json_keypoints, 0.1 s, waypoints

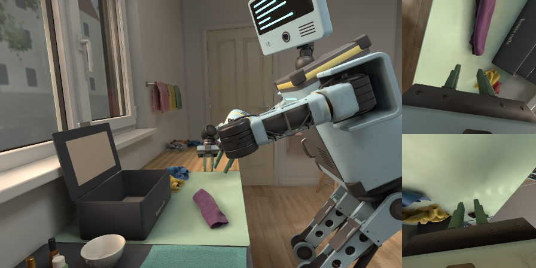R 516 -173 54, -1 64 -77, -100 -1 1, 23. L 444 23 115, 47 14 -87, 84 22 49, 38. Base. Camera 392 973 389, 13 -98 -14, -99 -12 -5
{"right": {"points": [517.5, -249.9, 146.7, 537.3, -173.0, 54.2, 494.5, -173.6, 54.4]}, "left": {"points": [387.1, 6.2, 219.8, 468.5, 28.9, 129.7, 419.5, 16.2, 101.0]}, "base": [0.0, 0.0, 0.000]}

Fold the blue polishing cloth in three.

{"right": {"points": [517.3, -248.4, 147.6, 537.1, -172.5, 54.2, 494.3, -173.1, 54.5]}, "left": {"points": [385.6, 6.4, 218.7, 468.0, 28.2, 129.3, 419.0, 16.3, 100.2]}, "base": [0.5, -50.6, 0.002]}
